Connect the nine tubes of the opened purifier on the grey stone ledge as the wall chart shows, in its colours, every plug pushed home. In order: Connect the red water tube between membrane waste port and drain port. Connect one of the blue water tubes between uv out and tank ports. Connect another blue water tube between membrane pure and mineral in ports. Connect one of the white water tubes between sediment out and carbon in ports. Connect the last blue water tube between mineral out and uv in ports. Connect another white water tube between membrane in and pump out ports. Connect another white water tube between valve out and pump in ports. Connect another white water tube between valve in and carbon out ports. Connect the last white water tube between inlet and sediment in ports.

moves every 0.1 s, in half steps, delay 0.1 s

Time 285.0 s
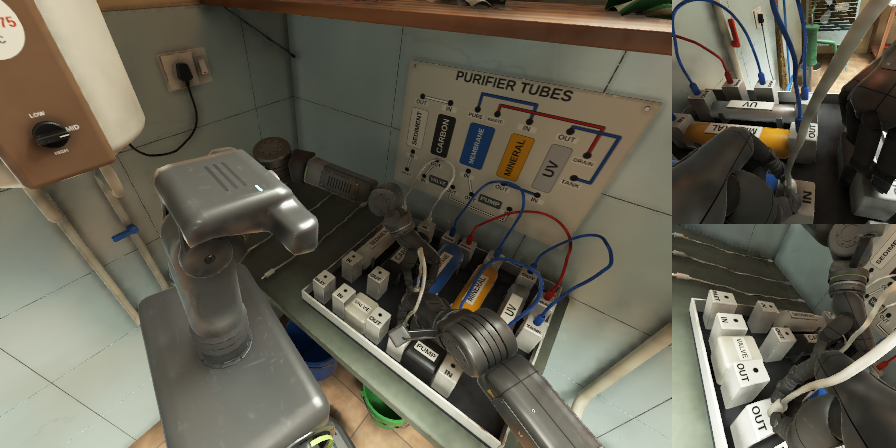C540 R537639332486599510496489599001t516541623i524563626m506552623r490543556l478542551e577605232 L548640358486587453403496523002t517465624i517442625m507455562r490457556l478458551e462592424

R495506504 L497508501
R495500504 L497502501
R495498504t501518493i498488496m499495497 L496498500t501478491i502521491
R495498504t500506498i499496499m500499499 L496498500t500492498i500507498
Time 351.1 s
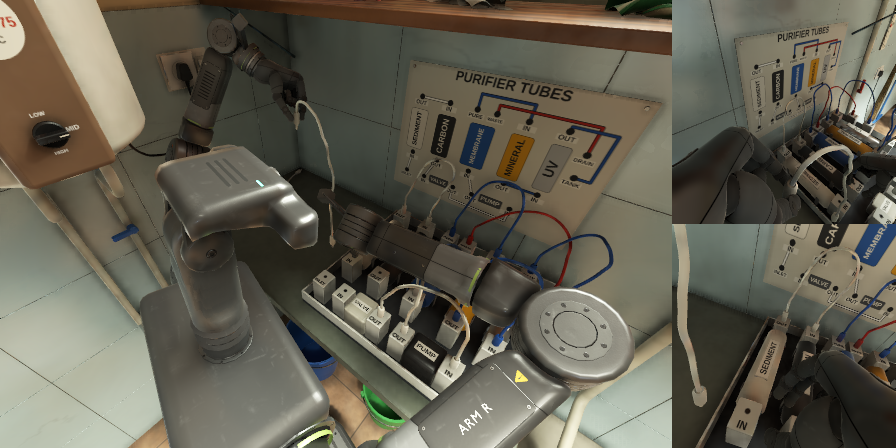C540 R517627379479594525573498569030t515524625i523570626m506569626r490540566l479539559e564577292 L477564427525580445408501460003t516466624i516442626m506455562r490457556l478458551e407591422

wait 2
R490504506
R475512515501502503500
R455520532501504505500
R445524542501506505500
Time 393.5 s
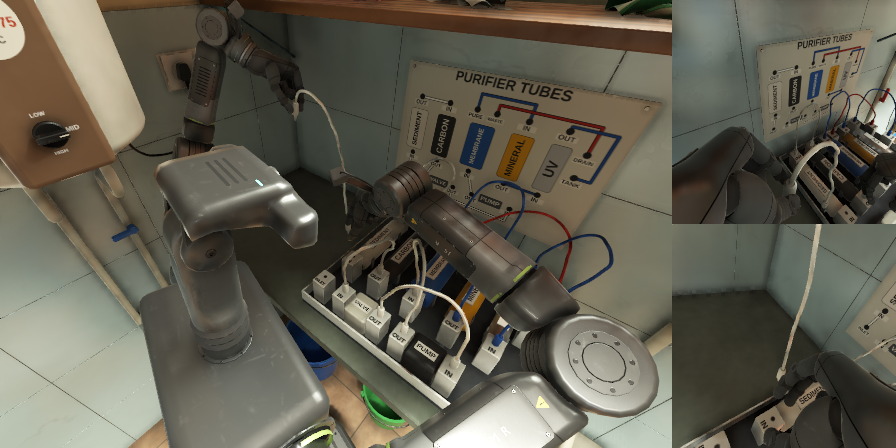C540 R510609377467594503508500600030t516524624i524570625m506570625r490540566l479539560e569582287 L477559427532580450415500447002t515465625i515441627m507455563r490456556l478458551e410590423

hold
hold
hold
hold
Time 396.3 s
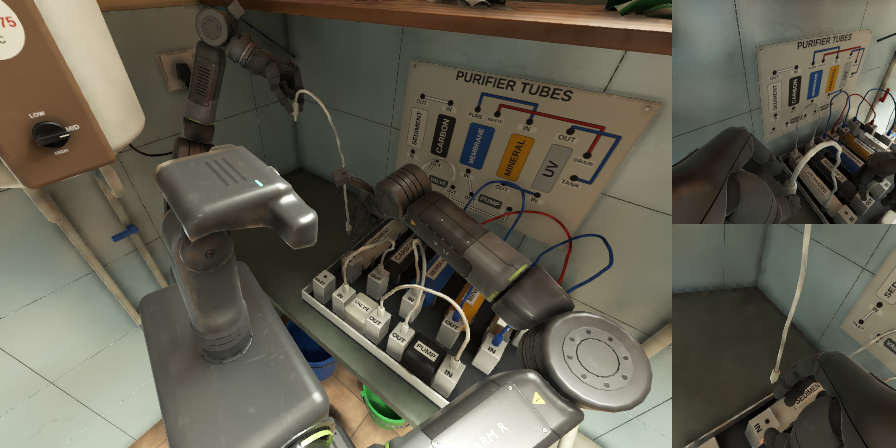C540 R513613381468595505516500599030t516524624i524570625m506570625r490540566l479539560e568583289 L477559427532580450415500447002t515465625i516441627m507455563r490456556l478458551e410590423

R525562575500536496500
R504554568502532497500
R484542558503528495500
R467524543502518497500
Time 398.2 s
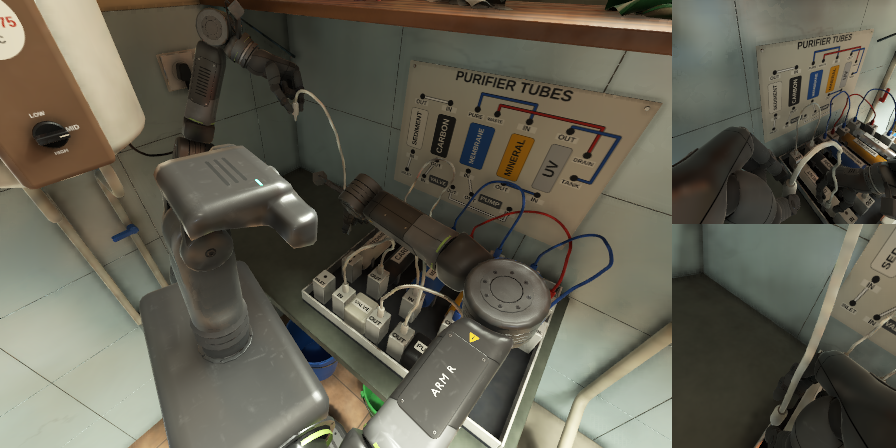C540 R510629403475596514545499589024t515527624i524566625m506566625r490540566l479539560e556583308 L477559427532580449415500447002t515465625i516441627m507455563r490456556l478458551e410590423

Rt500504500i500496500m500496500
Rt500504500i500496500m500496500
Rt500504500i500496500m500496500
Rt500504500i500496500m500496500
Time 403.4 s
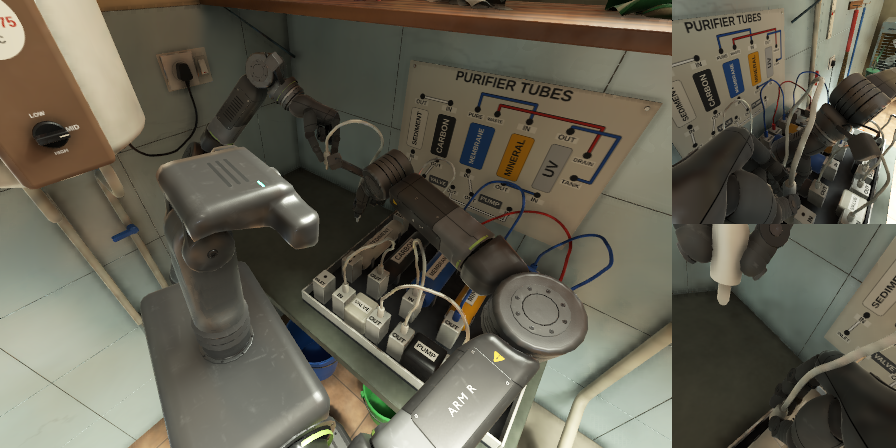C540 R516612397474596510522496597006t515537624i524557625m506558625r490542556l478542551e562582299 L497580397509581443401503489002t515465625i516442626m507455563r490456556l478458551e413598426

R530490465501482498500 L515588425502534497500
R530502465502482497500 L512592430503534499500e495522501
R528516468501482498500 L507596437503536499500e495520501
R525528473503482499500t500515494r500501499 L504600442504536498500
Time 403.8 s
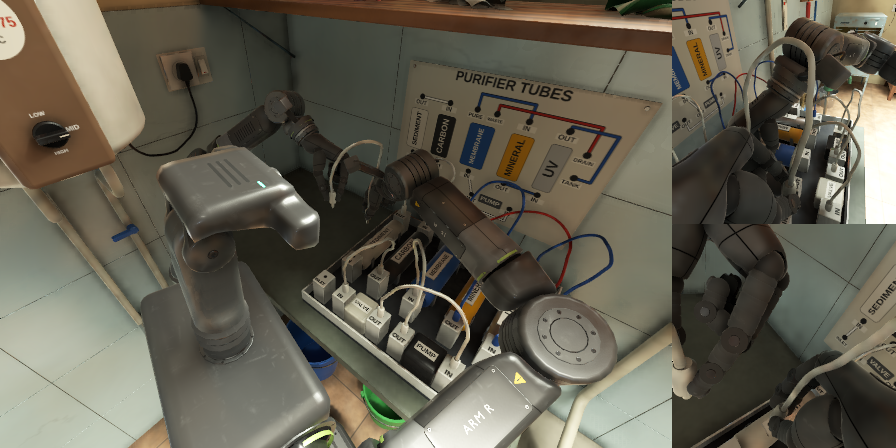C540 R521610392474596509512494599006t515537624i524557625m506558625r490542556l478542551e566585294 L499595385499582443400505508002t515465625i516442626m507455563r490456556l478458551e413601427

R520536479503482499500 L501604452502534497500t504471487i506529486
R515542486501482498500 L498604461502534497500t503473489i505527488
R510542492501484498500 L491602472501532498500t503476490i505524490
R506540494501486498500 L492592479503528499500t503474489i505525489
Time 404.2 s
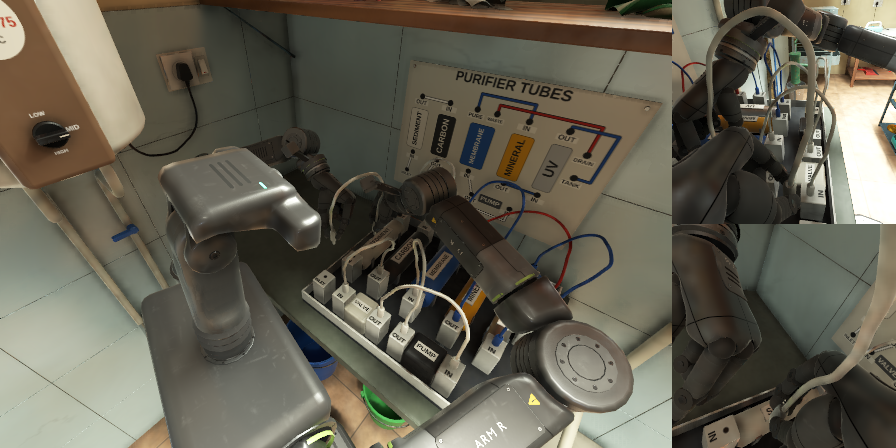C540 R526617388474596507500492600006t514537624i524557625m506558625r490543556l478542550e571592290 L499615376487583446405506531002t515465625i516442626m507455563r490456556l478458551e413606427

R502530497501488498500t503517494m500491496e506518494 L492570486503520499500t503471487i505528487
R502520497501492498500e502510501 L494546490503514499500t502478492i504521492
L497522493501508498500t502483494i503517494
hold
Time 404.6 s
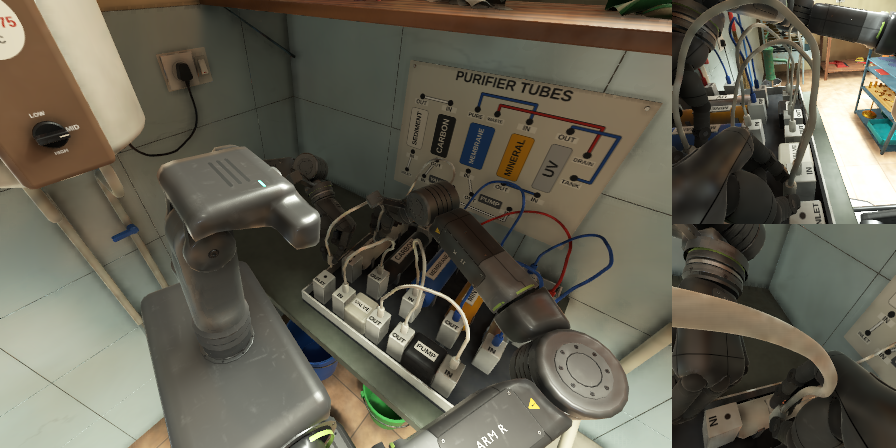C540 R527623388474596506492492599006t514537624i524556625m506558625r490543556l478542550e572596290 L498629373480584450411506545002t515465625i517442627m507455563r490456556l478458551e414609427

R499498497
hold
hold
hold
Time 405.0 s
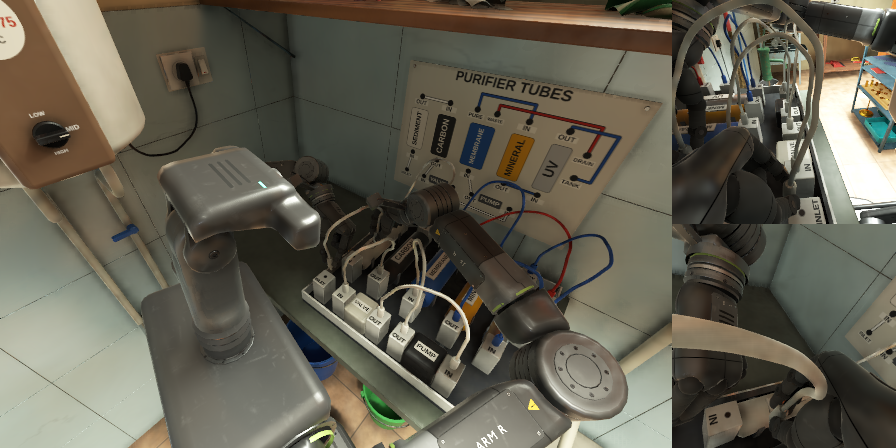C540 R527624388474597506492492599006t515537624i524557625m507558625r490543556l478542550e572597290 L498631373480584450412506546002t515466625i516442627m507455563r490456556l478458551e414610428

hold
hold
hold
hold
hold
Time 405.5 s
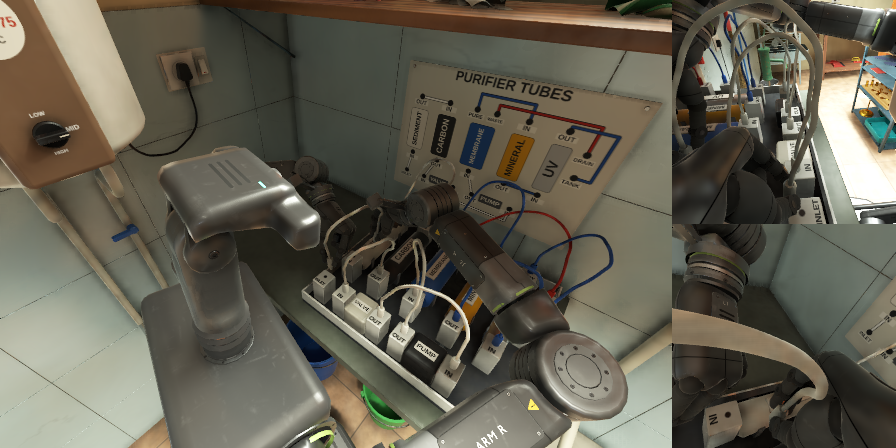C540 R527624388474597506492492599006t515537624i524557625m507558625r490543556l478542550e572597290 L498631373480584450412506546002t515466625i516442627m507455563r490456556l478458551e414610428

hold
hold
hold
hold
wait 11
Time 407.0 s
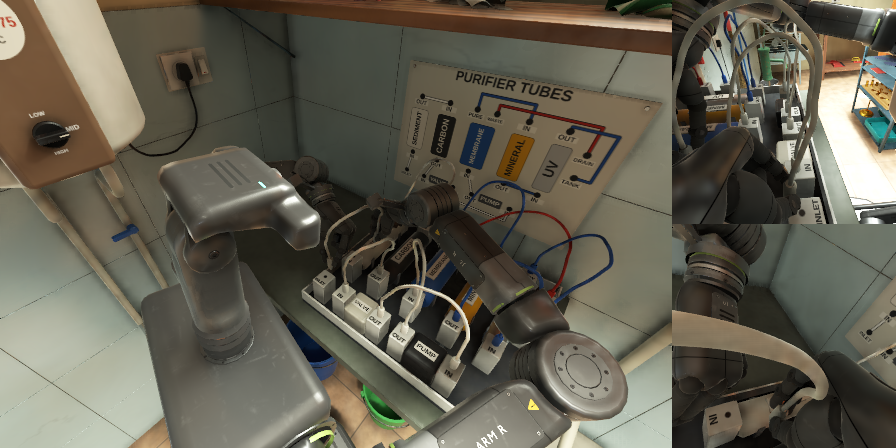C540 R527624388474597506492492599006t515537624i524557625m507558625r490543556l478542550e572597290 L498631373480584450412506546002t516466625i516442627m507455563r490456556l478458551e414610428

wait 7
L493504496493500503500
L486510492488500504500
L484516492484502507500
L485518491487502506500
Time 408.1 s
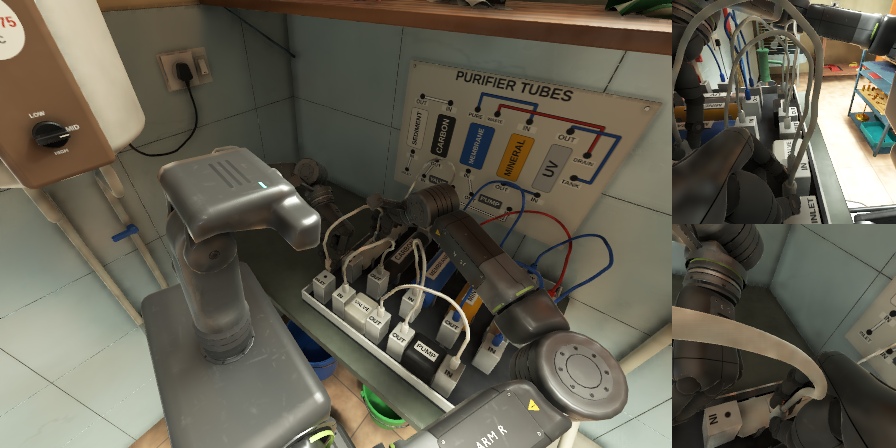C540 R527624388474597506492492599006t515537624i524557625m507558625r490543556l478542550e572597290 L496632372478581446412507546002t516466625i516442627m507455563r490456556l478458551e413611427

L490516494491502504500
L496514495
L499514497500500500500
L499514497
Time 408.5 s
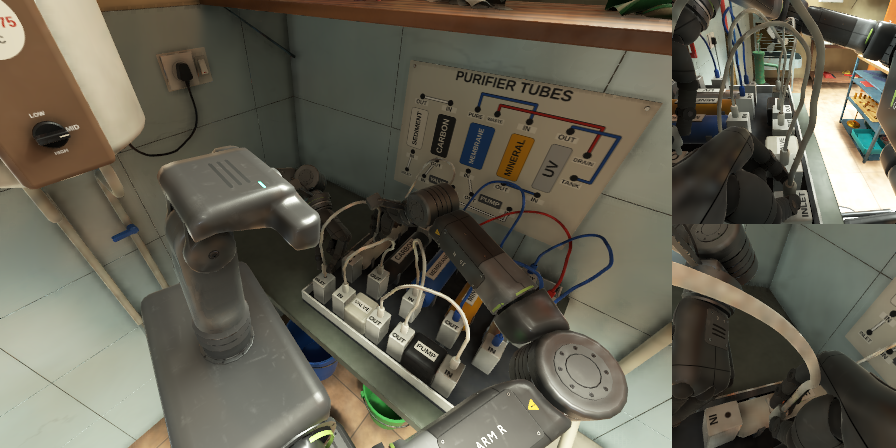C540 R527624388474597506492492599006t515537624i524557625m507558625r490543556l478542550e572597290 L494635372476577441412508547002t516466625i516442627m507455563r490456556l478458551e411612427

L499512497
L499510497
Lt502481493i503519493
Lt501478492i503522491
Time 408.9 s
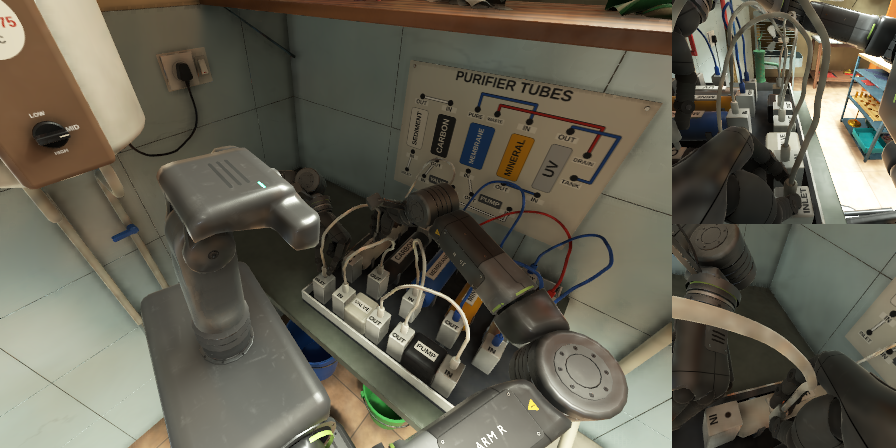C540 R527624388474597506492492599006t515537624i524557625m507558625r490543556l478542550e572597290 L494637372476578442412508546002t517465625i516442627m507455563r490456556l478458551e411613427

Lt501475490i504525489
Lt501472489i501528487
Lt504469486i495526486
Lt507467484i501530484
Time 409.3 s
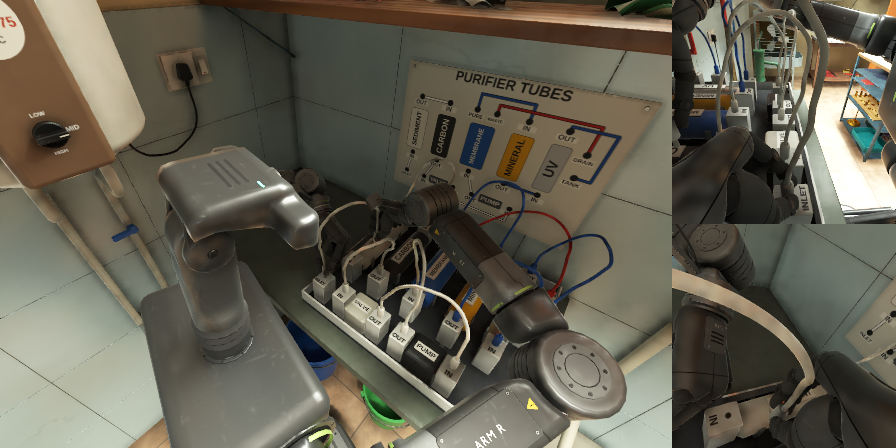C540 R526624388475597506492492599006t515537624i524557625m507558625r490543556l478542550e572597290 L494638372476577442412507547000t513465624i519444626m507455563r490456556l478458551e410613427

L503504499t509468485i504529485
R500498500 L502510501t509469486i505528486
L502514501i505528486
L502518501
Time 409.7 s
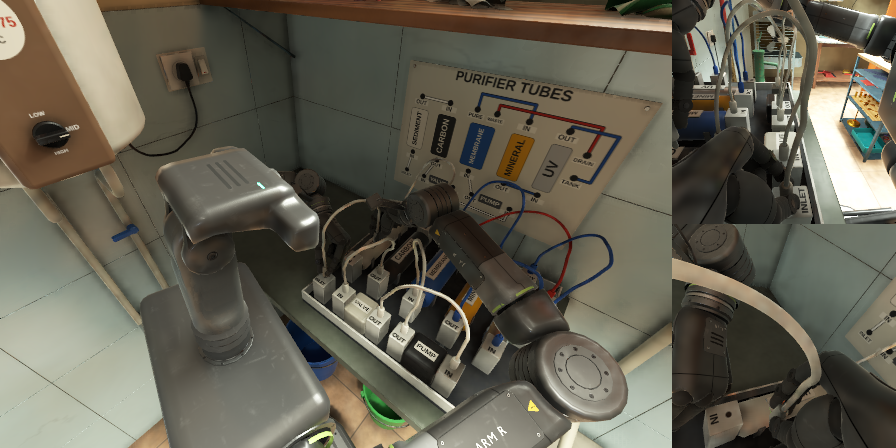C540 R527624388474597506492492599006t515537624i524557625m507558625r490543556l478542550e572597290 L494638371476577441412508547001t516465625i516444626m507455563r490456556l478458551e411613427

L501520503t505469486i505527487
L500522504
L500524504
L500524504t498472487i505528486
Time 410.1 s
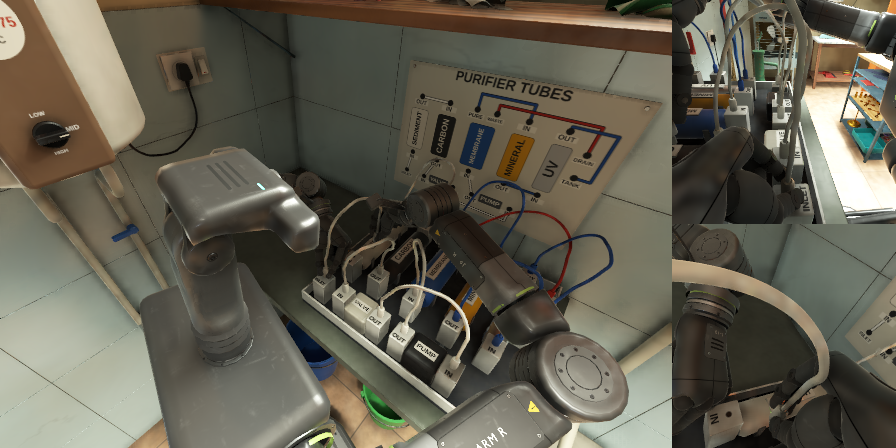C540 R526624387475597506492492599006t515537624i524557625m507558625r490543556l478542550e572597290 L495640371476577441412508547000t522462624i517444626m507455563r490456556l478458551e411614427

L501524505t496474488i505530485
L501520505
hold
hold
L501520505
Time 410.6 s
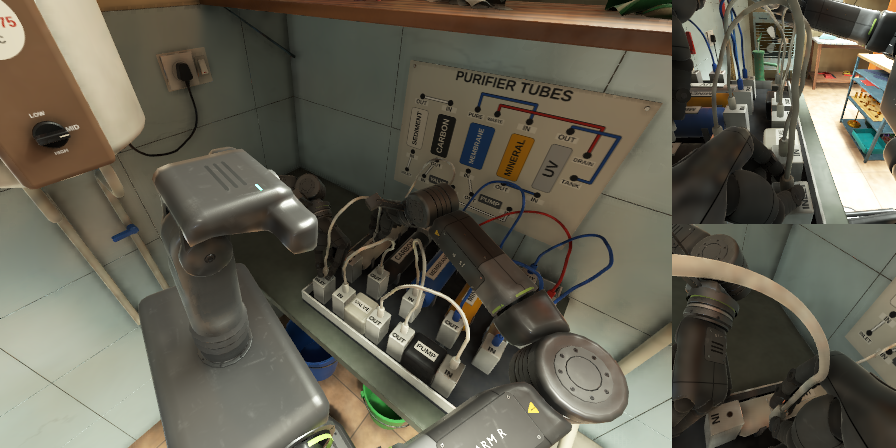C540 R526624387475597506492492599006t515537624i524557625m507558625r490543556l478542550e572597290 L494641371476577441412509546000t524460623i517444626m507455563r490456556l478458551e410614426

L501520503
L500520500
hold
L500520500
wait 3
L498522499
hold
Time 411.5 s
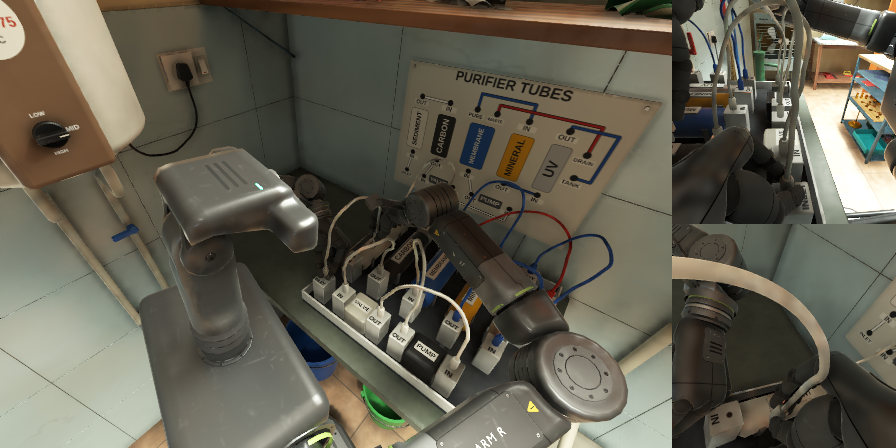C540 R526624387475597506492492599006t515537624i524557625m507558625r490543556l478542550e572597290 L494641371477577441412509546000t524460623i517445626m507455563r490456556l478458551e410614426

L498522496
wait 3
L497524498
L497526498
L497528498
L497530498
hold
hold
